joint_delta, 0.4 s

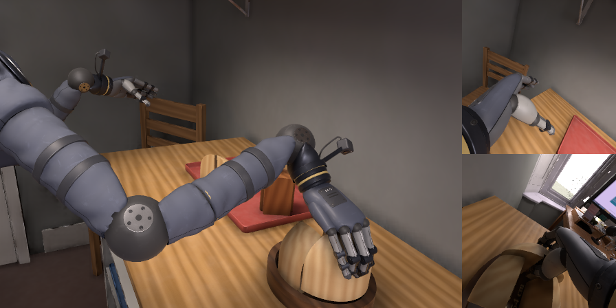R joints 32 52 -12 81 4 -104 89, 509 -637 104, 9 -19 -98, -19 -97 17, 41, tips 16 19 124, 21 75 125, 4 75 125, -12 71 121, -27 88 110. L joints 13 21 -12 134 -4 -74 91, 557 199 219, 73 -49 -48, -62 -77 -15, 96, tips 15 12 123, 21 -106 124, 4 -106 125, -13 -107 122, -28 -104 102. Torso joints 643. Base. Camera -3 -946 502, 58 73 -35, 79 -61 4

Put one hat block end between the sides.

R487491500494494513512485t503535489i499479495m500488496r500498499l500501500 L499500501500500500500500 B500500500
